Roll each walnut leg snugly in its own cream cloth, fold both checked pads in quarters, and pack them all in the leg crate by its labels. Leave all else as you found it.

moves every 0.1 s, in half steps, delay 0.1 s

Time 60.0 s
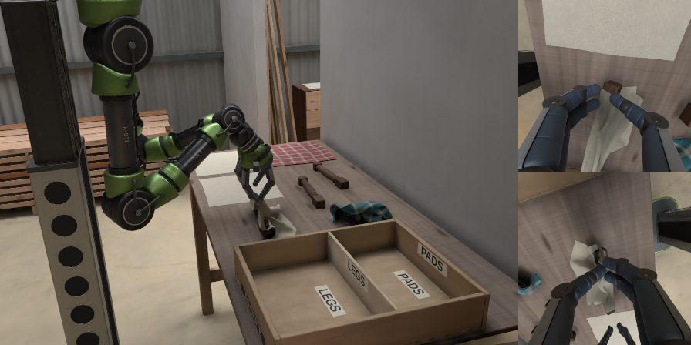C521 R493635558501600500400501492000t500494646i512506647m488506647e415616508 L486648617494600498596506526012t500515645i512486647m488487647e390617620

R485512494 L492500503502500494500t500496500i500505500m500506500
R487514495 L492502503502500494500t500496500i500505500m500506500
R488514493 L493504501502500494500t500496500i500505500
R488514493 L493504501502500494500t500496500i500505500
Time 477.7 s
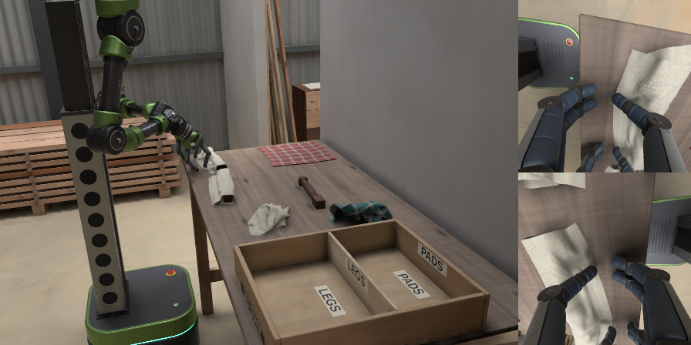C521 R430666717517598505405518474020t500481645i512518647m488518647e365609632 L416665749517599501595483526021t500519645i512480647m488482646e322608796

R483474495497500514500 L491472501498500510500
R489472496498500510500 L495470502499500508500
R495468496497500507500 L499468504499500508500
R497466497497500507500 L500466504497500507500
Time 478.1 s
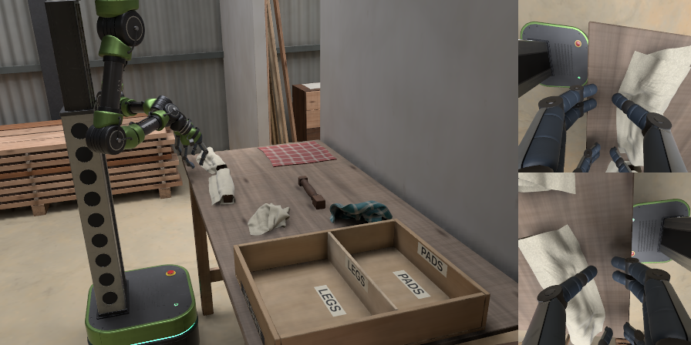C521 R426662716509600503404510474020t500481645i512518647m488518647e365610633 L414661749511599499596490526021t500519645i512481647m488482646e321608795

R497464497 L500466504498500506500
R499464497498500506500 L500468506498500506500
R499466497 L500472506
R499472497499500504500 L500476506500500504500
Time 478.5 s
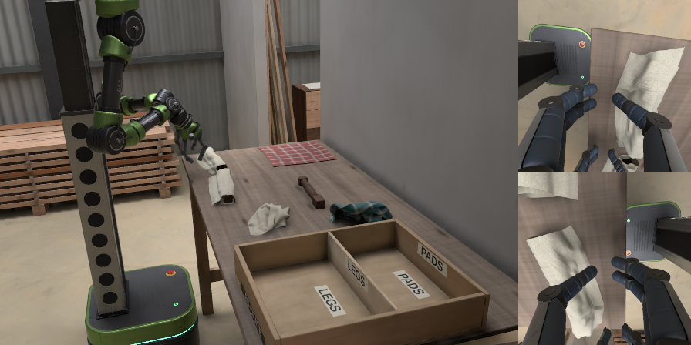C521 R426656715506600501404506474020t500481645i512518647m488518647e365610634 L414656750507600498596494526021t500519645i512481647m488482646e321609793

R499478497499500504500 L500480504
R500484500 L499484502
R500488500 L499490502499500502500
hold
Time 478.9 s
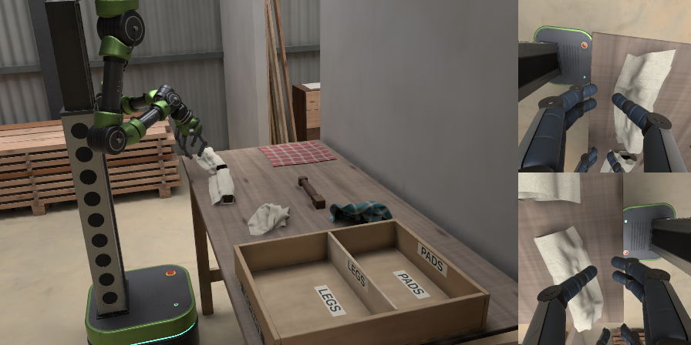C521 R426652715504600501404504474020t500481645i512518647m488518647e365610636 L414652750505600498596496526021t500519645i512481647m488482646e321609791

hold
hold
R503494497t500496500i500505500m500504500 L503494503t500504500i500496500m500496500
R510488497t500492500i500508500m500508500 L508488507t500508500i500493500m500492500
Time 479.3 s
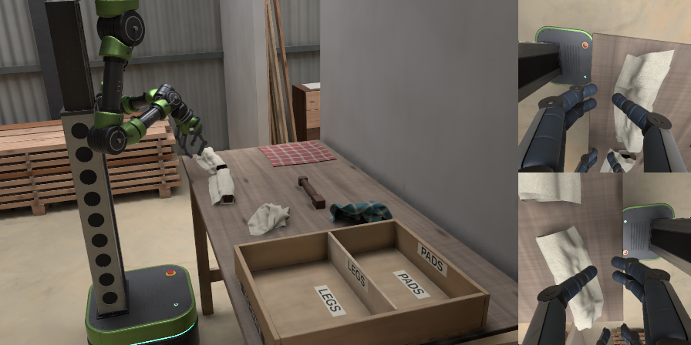C521 R426652715504600501404504474020t500481645i512518647m488518647e365611636 L414651751504600497596497526021t500519645i512481647m488482646e321609791

R517478494501500503500 L515476517502500501500
R525468491 L521468523
R530460489 L523462529501500503500
R533458487499500502500 L525460529501500503500
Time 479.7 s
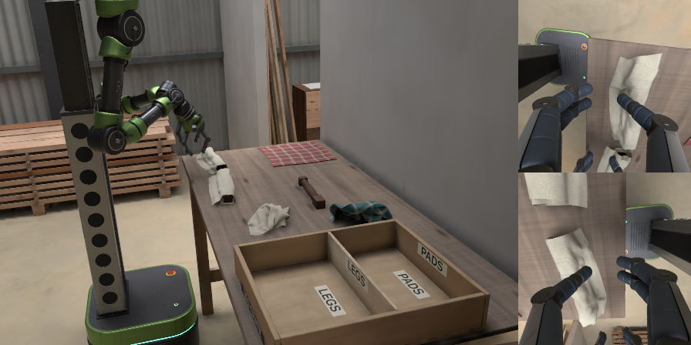C521 R429648714502600501403503474035t500473645i512525647m488526647e364611638 L417648753504600498596497526035t500527646i512475647m488474646e322610788

R535458488 L527458530503500503500
R535458488499500502500 L527458530
R535458488 L527456530501500503500
R533458487499500502500 L526458532501500503500
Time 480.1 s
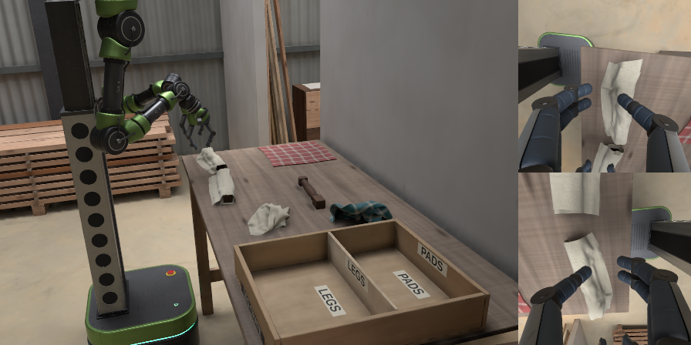C521 R435641712501600501403501474036t500473645i512526647m488526647e364613644 L421641759502600499597498526036t500527646i512474647m488474646e325612782

R533458487 L526458532
R531460487 L525458529503500503500
R528466490499500502500 L521466523
R520474493 L515474517
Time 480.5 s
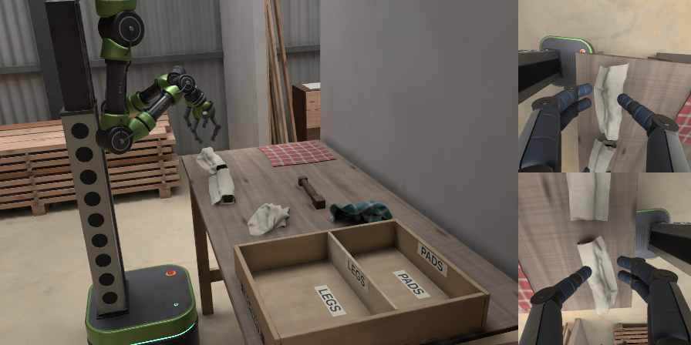C521 R440634710500600501403501474036t500473645i512526647m488526647e366614650 L425634764500600500597500526036t500527646i512474647m488474646e331614777

L509486510
L502492505
R498496499
hold
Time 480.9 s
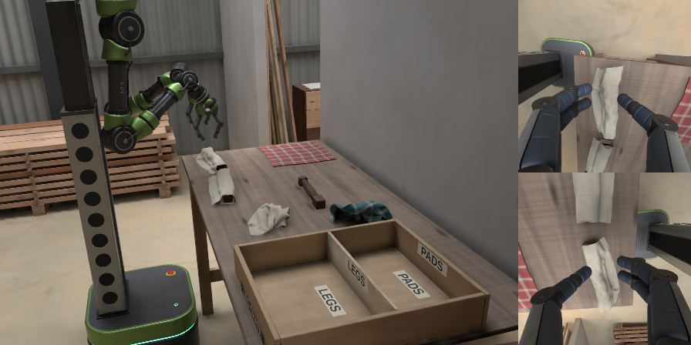C521 R443632709500600500403500474036t500473645i512526647m488526647e368615654 L427631766500600500597500526036t500527646i512474647m488474646e335615776

hold
hold
B500498500
B500494500
B500488500
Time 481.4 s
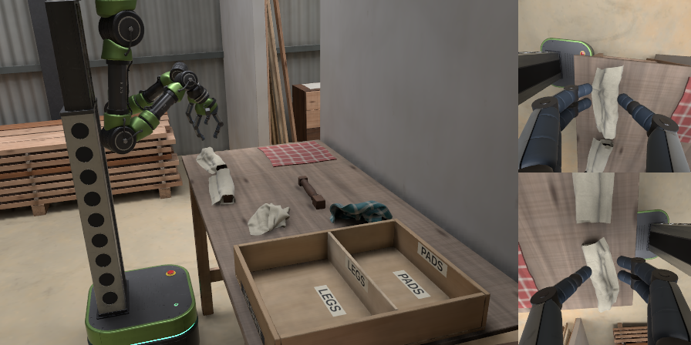C521 R443631709500600500403500474036t500473645i512526647m488526647e368615653 L427631766500600500597500526036t500527646i512474647m488474646e335615775

R500500496 B500481500
R500500494500500500500 B500473500
B500467500
B500462500
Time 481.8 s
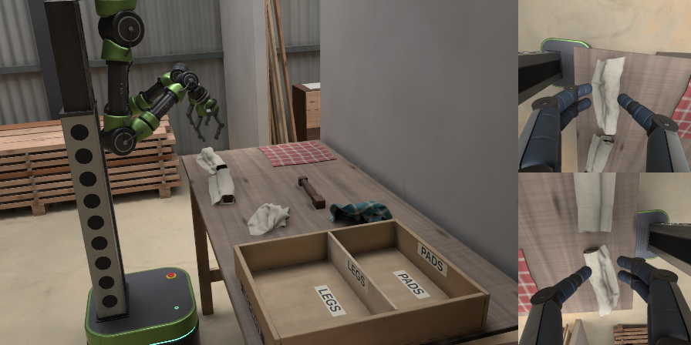C521 R444631702500600500403500474036t500473645i512526647m488526647e370615646 L429631758500600500597500526036t500527646i512474647m488474646e337615768

B500456500
B500451500
B500447500
B500443500
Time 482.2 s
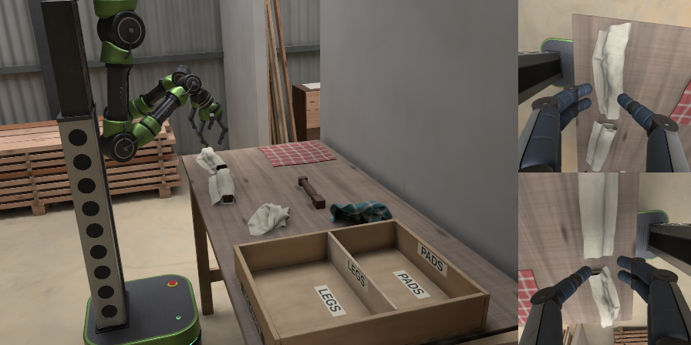C521 R450631684500600500403500474036t500473645i512526647m488526647e376615628 L434631740500600500597500526036t500527646i512474647m488474646e342615749

B500439500
B500436500
B500434500
B500432500
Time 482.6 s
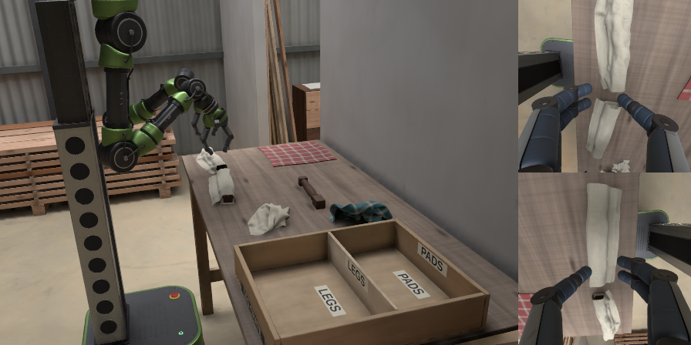C521 R456631658500600500403500474036t500473645i512526647m488526647e382615602 L441631714500600500597500526036t500527646i512474647m488474646e349615724

B500431500
B500431500
B501431500
B501431500
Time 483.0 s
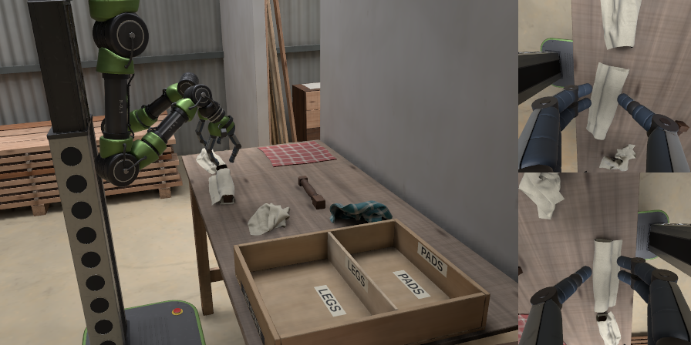C521 R464631628500600500403500474036t500473645i512526647m488526647e390615573 L449631684500600500597500526036t500527646i512474647m488474646e357615694

B500432500
B500435500
B500438500
B500441500
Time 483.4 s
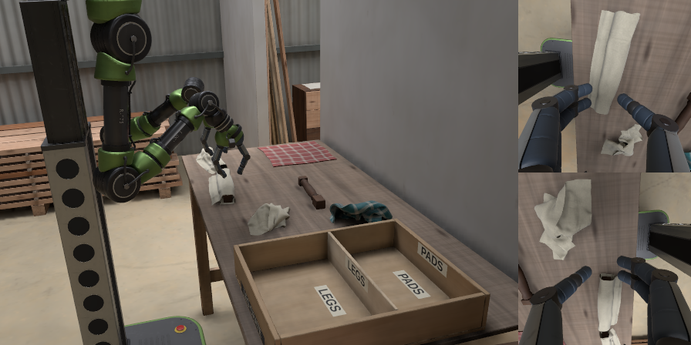C521 R472631599500600500403500474036t500473645i512526647m488526647e398615544 L457631655500600500597500526036t500527646i512474647m488474646e365615665

B500445500
B500450500
B500454500
B500459500
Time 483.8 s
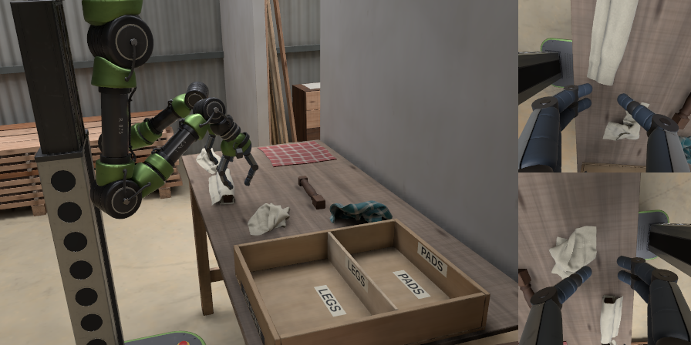C521 R479631575500600500403500474036t500473645i512526647m488526647e405615520 L463631631500600500597500526036t500527646i512474647m488474646e371615642

B500465500
B500472500
B500478500
B500484500
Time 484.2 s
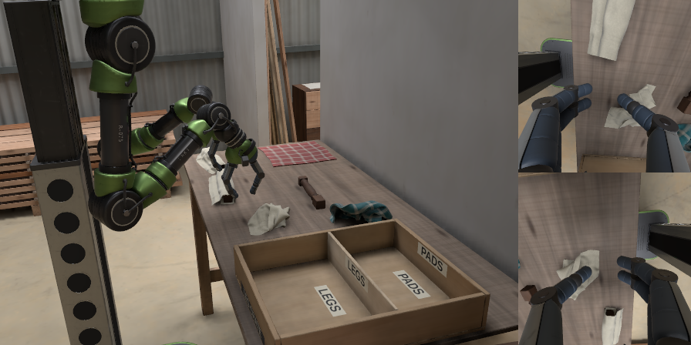C521 R483631559500600500403500474036t500473645i512526647m488526647e409615505 L467631616500600500597500526036t500527646i512474647m488474646e375615626

B500491500
hold
hold
R500502506t500502500i500498500m500498500
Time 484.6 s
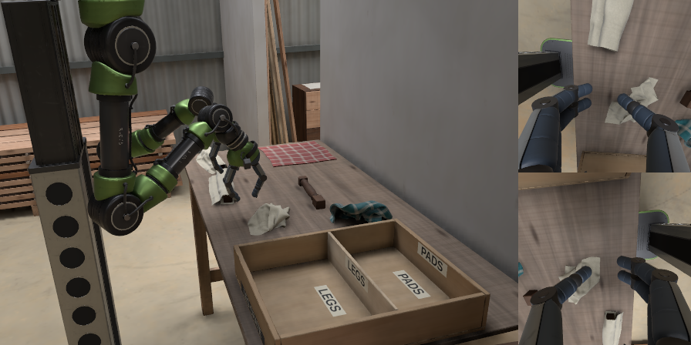C521 R484631555500600500403500474036t500473645i512526647m488526647e410615500 L469631611500600500597500526036t500527646i512474647m488474646e376615622

R503508510t500505500i500495500m500495500
R506516513i500495500
R509522516t500501500i500499500m500499500
R512528524t500504499i500496499m500497499
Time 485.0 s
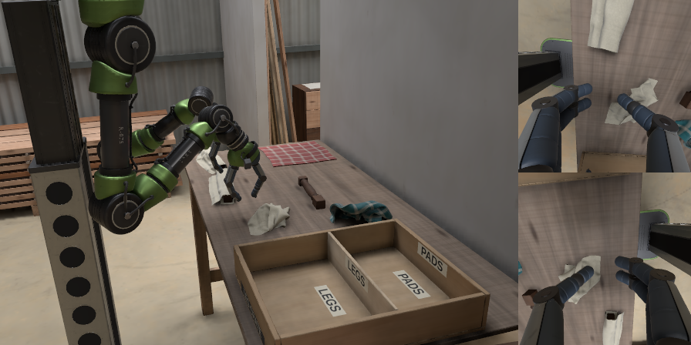C521 R484633557500600500403500474029t500477645i512522647m488522647e410615501 L468631612500600500597500526036t500527646i512474647m488474646e376615622

R514534529t500502500i500498500m500498500
R515538532t500503499i500498499
R513542531t500505499i500496499m500496499
R512544529t500500501i500500501m500499500
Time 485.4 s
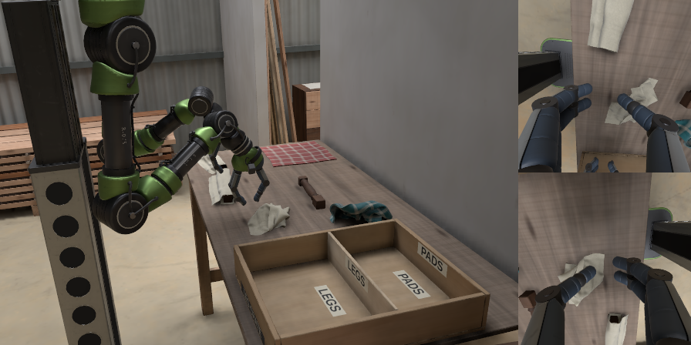C521 R487638561500600500403500474024t500479645i512520646m488520646e413616502 L468631612500600500597500526036t500527646i512474647m488474646e376615622

R511544526i500501501
R510546523m500502501
R508546523t500499500
R509546521501500498500m500501500
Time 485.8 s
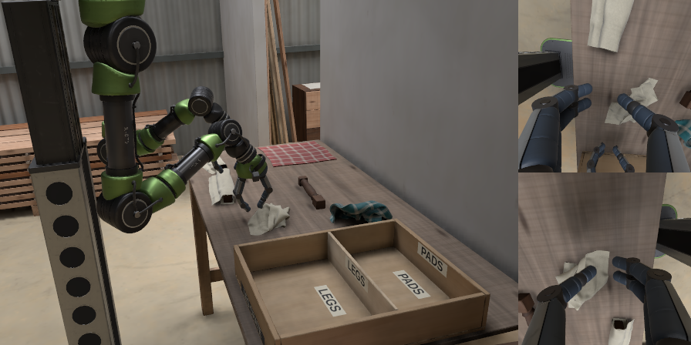C521 R489646566499600500403499474023t500480646i512519647m488519646e414616503 L468631612500600500597500526036t500527646i512474647m488474646e376615622

R507546520
R506548517
R506550517
R505552515
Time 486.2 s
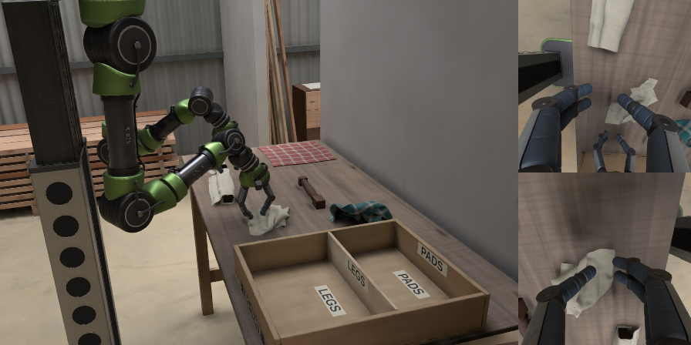C521 R491654570500600500403500474024t500479646i512520647m488520646e416616504 L468631612500600500597500526036t500527646i512474647m488474646e376615622

R504552512
R501546507
R500540504
R499530502
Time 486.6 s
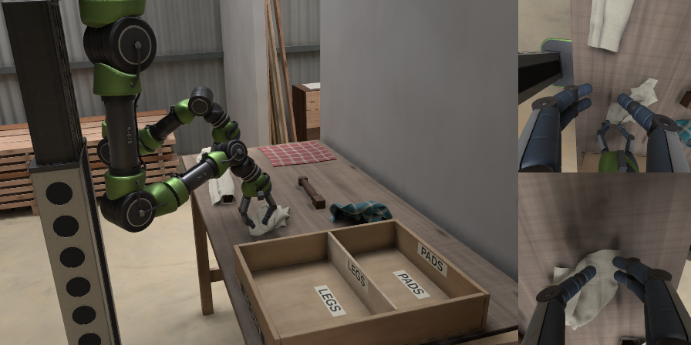C521 R492663572500600500403500474024t500479646i512520647m488520646e416616505 L468631612500600500597500526036t500527646i512474647m488474646e376615622

R498522499
hold
R498506499
hold
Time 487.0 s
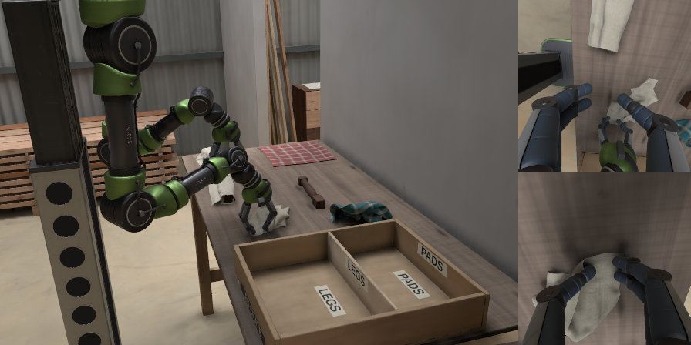C521 R492667572500600500403500474024t500479646i512520647m488520646e416616504 L468631612500600500597500526036t500527646i512474647m488474646e376615622

R498500499
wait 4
R499498497
hold
hold
hold
